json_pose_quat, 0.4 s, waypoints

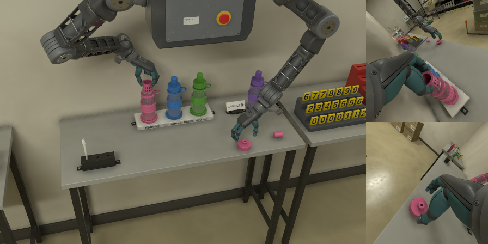R 46 -259 66, 1 2 -100, -12 99 1, 80, tips 15 -1 124, 24 94 126, 7 95 126, -10 40 66. L 323 131 222, 0 -5 -100, 29 96 -5, 32, tips 16 -22 124, 24 -69 125, 6 -70 125, -10 -43 56. Base. Camera -1210 346 1213, 76 -19 -62, -23 -97 1
{"right": {"position": [0.046, -0.259, 0.066], "rotation": [0.006, -0.062, 0.998, 0.008], "gripper": 0.080, "thumb": [0.015, -0.001, 0.124], "index": [0.024, 0.094, 0.126], "middle": [0.007, 0.095, 0.126], "ring": [-0.010, 0.040, 0.066]}, "left": {"position": [0.323, 0.131, 0.222], "rotation": [0.002, 0.147, 0.989, -0.025], "gripper": 0.032, "thumb": [0.016, -0.022, 0.124], "index": [0.024, -0.069, 0.125], "middle": [0.006, -0.070, 0.125], "ring": [-0.010, -0.043, 0.056]}, "base": [0.000, 0.000, 0.000]}

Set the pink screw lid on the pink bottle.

{"right": {"position": [0.045, -0.259, 0.037], "gripper": 0.060, "thumb": [0.016, 0.016, 0.124], "index": [0.023, 0.085, 0.126], "middle": [0.007, 0.086, 0.125], "ring": [-0.010, 0.041, 0.065]}, "left": {"position": [0.323, 0.131, 0.206], "rotation": [0.003, 0.147, 0.989, -0.024], "gripper": 0.019, "thumb": [0.016, -0.027, 0.123], "index": [0.024, -0.067, 0.125], "middle": [0.006, -0.068, 0.124], "ring": [-0.010, -0.042, 0.056]}, "base": [0.000, 0.000, -0.001]}
